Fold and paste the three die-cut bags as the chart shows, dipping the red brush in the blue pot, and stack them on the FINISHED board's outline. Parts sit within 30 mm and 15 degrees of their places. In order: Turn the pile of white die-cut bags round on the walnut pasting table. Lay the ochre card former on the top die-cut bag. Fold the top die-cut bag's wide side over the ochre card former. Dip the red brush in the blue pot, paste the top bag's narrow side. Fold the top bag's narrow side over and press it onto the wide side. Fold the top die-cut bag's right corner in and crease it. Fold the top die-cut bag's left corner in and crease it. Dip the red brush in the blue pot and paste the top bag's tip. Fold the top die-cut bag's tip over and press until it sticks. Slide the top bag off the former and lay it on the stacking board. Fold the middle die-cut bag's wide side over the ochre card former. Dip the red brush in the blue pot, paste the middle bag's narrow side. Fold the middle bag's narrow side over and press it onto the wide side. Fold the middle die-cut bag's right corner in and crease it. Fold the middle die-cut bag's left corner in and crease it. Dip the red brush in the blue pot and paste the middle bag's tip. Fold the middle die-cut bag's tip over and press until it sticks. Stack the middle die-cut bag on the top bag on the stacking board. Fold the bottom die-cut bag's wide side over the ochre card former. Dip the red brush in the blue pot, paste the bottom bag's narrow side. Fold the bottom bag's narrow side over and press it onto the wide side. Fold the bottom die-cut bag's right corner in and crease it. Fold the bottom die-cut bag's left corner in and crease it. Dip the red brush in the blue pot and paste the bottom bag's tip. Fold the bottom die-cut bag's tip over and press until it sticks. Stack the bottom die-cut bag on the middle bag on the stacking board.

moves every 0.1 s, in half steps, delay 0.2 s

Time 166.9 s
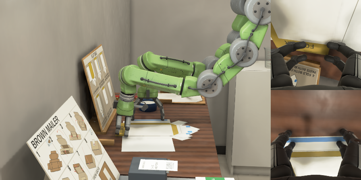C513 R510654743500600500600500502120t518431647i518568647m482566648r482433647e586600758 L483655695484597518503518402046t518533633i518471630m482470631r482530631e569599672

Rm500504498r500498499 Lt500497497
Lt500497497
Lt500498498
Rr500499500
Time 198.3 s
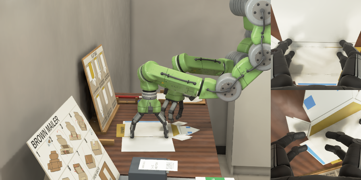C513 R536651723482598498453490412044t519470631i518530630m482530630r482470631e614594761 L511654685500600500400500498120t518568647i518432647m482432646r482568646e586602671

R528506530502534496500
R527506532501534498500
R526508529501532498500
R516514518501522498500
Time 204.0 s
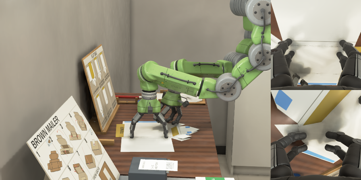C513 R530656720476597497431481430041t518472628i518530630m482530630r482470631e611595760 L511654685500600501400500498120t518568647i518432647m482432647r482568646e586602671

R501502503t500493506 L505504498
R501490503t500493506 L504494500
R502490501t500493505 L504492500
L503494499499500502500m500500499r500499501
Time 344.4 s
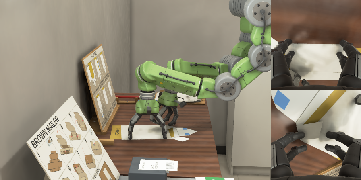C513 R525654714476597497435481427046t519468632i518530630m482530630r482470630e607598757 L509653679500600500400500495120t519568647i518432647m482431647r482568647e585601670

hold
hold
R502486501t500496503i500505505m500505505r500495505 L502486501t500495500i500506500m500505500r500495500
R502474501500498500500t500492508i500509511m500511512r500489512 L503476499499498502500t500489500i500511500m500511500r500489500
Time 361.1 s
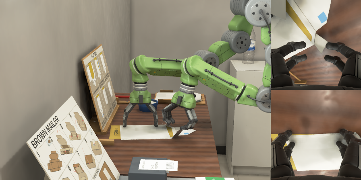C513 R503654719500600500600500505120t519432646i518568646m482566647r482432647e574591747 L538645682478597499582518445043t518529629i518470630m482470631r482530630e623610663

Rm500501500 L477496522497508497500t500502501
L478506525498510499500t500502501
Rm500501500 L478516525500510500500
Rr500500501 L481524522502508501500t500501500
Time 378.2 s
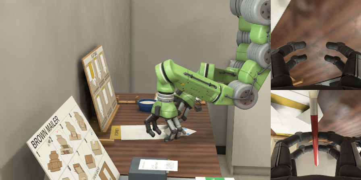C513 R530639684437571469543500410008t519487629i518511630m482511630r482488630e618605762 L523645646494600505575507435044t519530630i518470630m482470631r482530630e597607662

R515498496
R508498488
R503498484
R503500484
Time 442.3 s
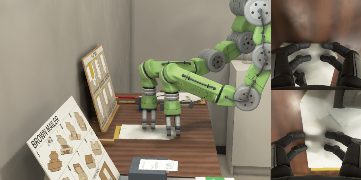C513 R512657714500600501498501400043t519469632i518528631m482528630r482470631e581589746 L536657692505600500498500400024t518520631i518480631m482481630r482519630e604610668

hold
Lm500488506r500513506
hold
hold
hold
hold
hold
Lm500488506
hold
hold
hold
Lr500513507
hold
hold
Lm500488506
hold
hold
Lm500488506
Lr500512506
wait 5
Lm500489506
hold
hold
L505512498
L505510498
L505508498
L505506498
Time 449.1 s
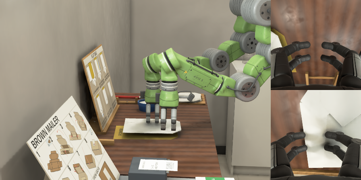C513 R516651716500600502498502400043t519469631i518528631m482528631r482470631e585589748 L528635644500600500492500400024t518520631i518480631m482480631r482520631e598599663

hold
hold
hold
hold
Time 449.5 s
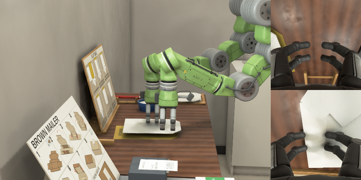C513 R515651716500600502498502400043t519469631i518528631m482528631r482470631e585589748 L528635643500600500492500400024t518520631i518480631m482480631r482520631e598599662

Re496514498 Le498498499
hold
hold
R515496507
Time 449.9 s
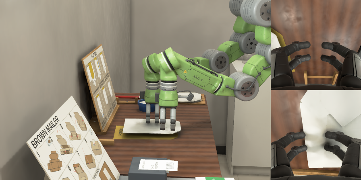C513 R515651716500600502498502400043t519469631i518528631m482528631r482470631e585590748 L528635643500600500492500400024t518520631i518480631m482480631r482520631e598599662

R529496513
R546496521
R558494526500502500500
R573494533
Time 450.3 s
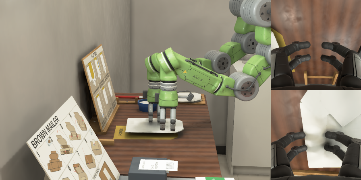C513 R519651718500600502498502400043t519469631i518528631m482528631r482470631e588592749 L528635643500600500492500400024t518520631i518480631m482480631r482520631e598599662

R580492541
R580494551501502498500
R574494560
R563496570501502498500
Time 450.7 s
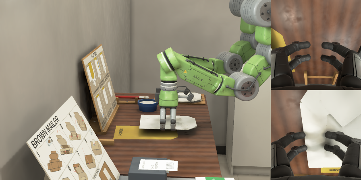C513 R534649725499600502497502400043t519469631i518528631m482528631r482470631e602594756 L528635643500600500492500400024t518520631i518480631m482480631r482520631e598599662

R552498578
R545498586501504498500
R539498592
R532498594
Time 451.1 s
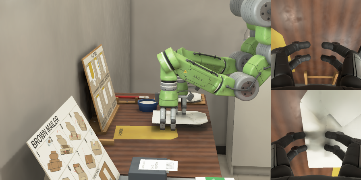C513 R547648741500600502496502400043t519469631i518528631m482528631r482470631e618594764 L528635643500600500492500400024t518520631i518480631m482480631r482520631e598599662

R527500596502502501500
R520500597
R516500597503502499500
R510500599501502498500
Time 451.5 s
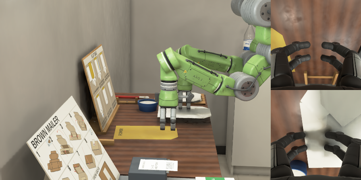C513 R553648760500600501494501400043t519469631i518528631m482528631r482470631e629594766 L528635643500600500492500400024t518520631i518480631m482480631r482520631e597599662

R508500598
R502500501500500500500
hold
hold
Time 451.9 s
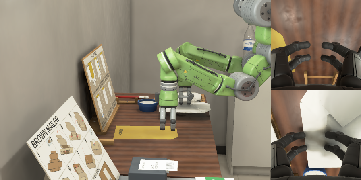C513 R556648779500600501493501400043t519469631i518528631m482528631r482470631e630595762 L528635643500600500492500400024t518520631i518480631m482480631r482520631e597599662

hold
hold
hold
R500494500 L502494501
R500480500e500484500 L502480501e500482500
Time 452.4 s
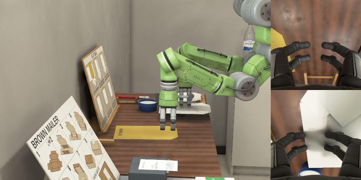C513 R555648773500600501493501400043t519469631i518528631m482528631r482470631e631594763 L528635643500600500492500400024t518520631i518480631m482480631r482520631e597599662

R502468501e500470500 L502470501e500470500
R502468501e500466500 L503468499e500468500
R503482499e500480500 L503480499e500480500
hold
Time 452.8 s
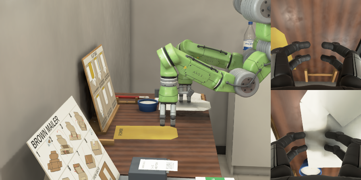C513 R555643773500600501493501400043t519469631i518528631m482528631r482470631e631591763 L528630643500600500492500400024t518520631i518480631m482480631r482520631e597595662

hold
hold
hold
R501498503
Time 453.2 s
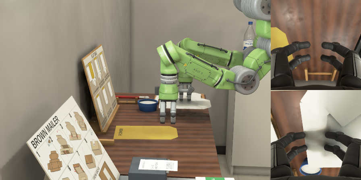C513 R555642773500600501493501400043t519469631i518528631m482528631r482470631e631589763 L528629643500600500492500400024t518520631i518480631m482480631r482520631e597593662

R493498506
R484498510
R475498517500502500500
R466498526502502501500
R464500541502502501500
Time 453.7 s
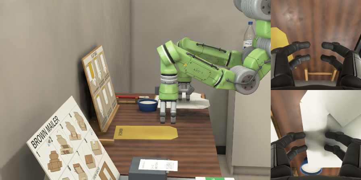C513 R553642774500600501493501400043t519469631i518528631m482528631r482470631e629589763 L528629643500600500492500400024t518520631i518480631m482480631r482520631e597593662

R473500556
R489500574
R504500588e479514508 Le500498500
R514500596
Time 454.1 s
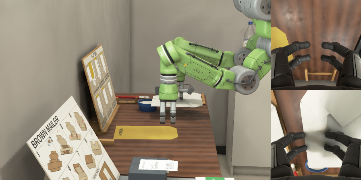C513 R546642783501600501492502400043t519469631i518528631m482528631r482470631e620590764 L528629643500600500492500400024t518520631i518480631m482480631r482520631e597593662

R516498597
R516498597 L502498501
R516500597
R516502597
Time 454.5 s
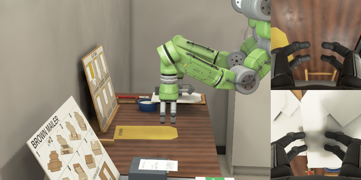C513 R547642802500600501492501400043t519469631i518528631m482528631r482470631e615592767 L528629643500600500492500400024t518520631i518480631m482480631r482520631e598593662

R516500597
R517502593
R515502588
R514508576503500499500
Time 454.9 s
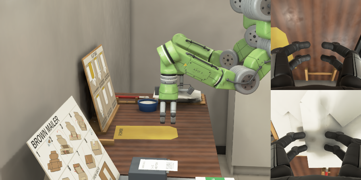C513 R550643820500600501492501400043t519469631i518528631m482528631r482470631e609592774 L528629643500600500492500400024t518520631i518480631m482480631r482520631e598593662

R513510567502500496500
R511512562
R509514557502500496500
R509514539500500496500
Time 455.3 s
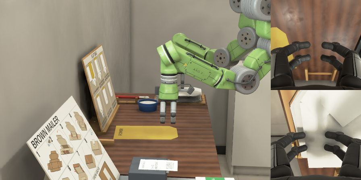C513 R553644840502600501492501400043t519469631i518528631m482528631r482470631e603592783 L528629643500600500492500400024t518520631i518480631m482480631r482520631e598593662

R504512520500500496500
R503510508
R503508503501500498500
R502508501
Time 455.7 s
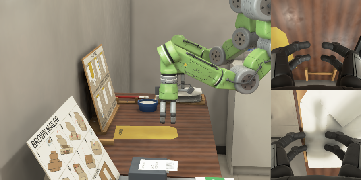C513 R555647849504600500492500400043t519469631i518528631m482528631r482470631e600591789 L528629644500600500492500400024t518520631i518480631m482480631r482520631e598593662

R501508498
R501508498
R503506499
hold
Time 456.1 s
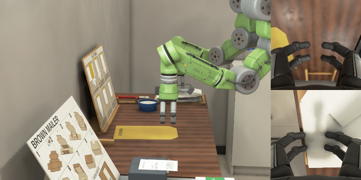C513 R555650850506600500492501400043t519469631i518528631m482528631r482470631e600591790 L528629643500600500492500400024t518520631i518480631m482480631r482520631e598593662

R503500499
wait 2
R501500498t500503499m500495498r500506498
R501502498t500501503i500498502m500498502r500503502
Rt500496508i500505507m500506507r500496507
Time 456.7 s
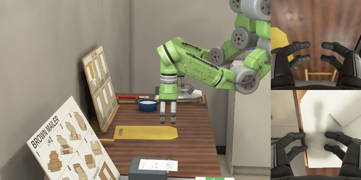C513 R555651850506600500492501400043t519469631i518528631m482528631r482470631e600591790 L528629643500600500492500400024t518520631i518480631m482480631r482520631e598593662

R503500499t500492509i500510510m500510510r500491510
R503500499t500491506i500513509m500513509r500489507
R503500499t500494503i500509505m500512507r500494504
R502502495t500498501i500509503m500512505r500498501
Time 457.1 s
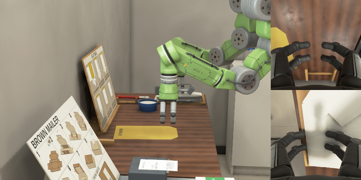C513 R555651850505600500492501400051t519465639i518532637m482531636r482466638e600591790 L528629643500600500492500400024t518520631i518480631m482480631r482520631e598593662

R502502495t500498501i500508502m500512504
R502500495t500501500m500512503
R502498495t500502499i500505501m500512502
R502496495t500500499i500502500m500512501
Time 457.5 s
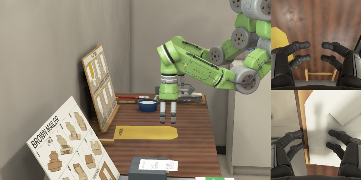C513 R555649850505600500492501400064t519460642i518540642m482536641r482460642e599591790 L528629643500600500492500400024t518520631i518480631m482480631r482520631e598593662

R504490495i500498499
R503486497i500496499m500505500
R501484498m500498499
R500488500m500493499
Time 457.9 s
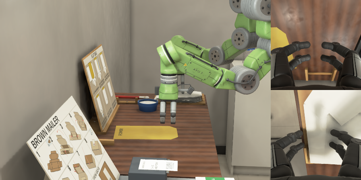C513 R555648850505600500492500400067t519460641i518543642m482546643r482460642e600591790 L528629643500600500492500400024t518520631i518480631m482480631r482520631e598593662

hold
hold
Rm500498500
R503496499t500497505i500503504m500502504r500497504 Lt500503500i500497500m500497500r500503500
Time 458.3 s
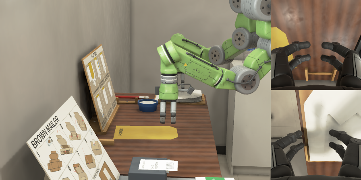C513 R555646850505600500492501400064t519460641i518540641m482543642r482460642e599590790 L528629643500600500492500400024t518520631i518480631m482480631r482520631e598593662

R499482497t500491506i500509505m500508505r500492505 Lt500509500i500492500m500492500r500508500
R495466496t500488504i500512504m500511504r500488504 Lt500513502i500487502m500487502r500513502
R489448491 Lt500514508i500483510m500483510r500517510
R485436484498502499500 Lt500515514i500484514m500485514r500515514
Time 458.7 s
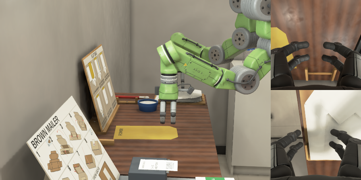C513 R554644850505600500492501400077t519453646i518547646m482547646r482454646e599589790 L528629643500600500492500400035t518526631i518475631m482475631r482525631e598593662

R479436473m500502500 Lm500490510r500510510
R477448459500500500500 Lr500504505
R474464440499500502500 Lt500502502i500500501
R469474427e503496469 Lt500500499e500498500
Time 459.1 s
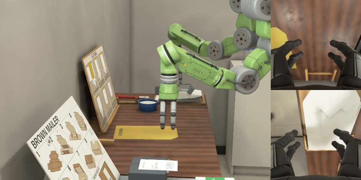C513 R550632846506600500491501400089t519447646i518553646m482553647r482447647e598584790 L528629643500600500492500400070t518543645i518457645m482457644r482543644e598593662

R467482417498500504500 Lt500500499
R465486412
R467490408
R465490407498500504500
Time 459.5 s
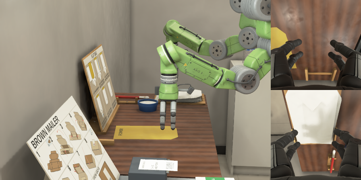C513 R543626830504600500491501400090t519447646i518553646m482553647r482447647e599583783 L528629643500600500492500400070t518543645i518457645m482457645r482543645e598592663

R464490409
R464490409498500504500
R466490410
R467490413498500504500
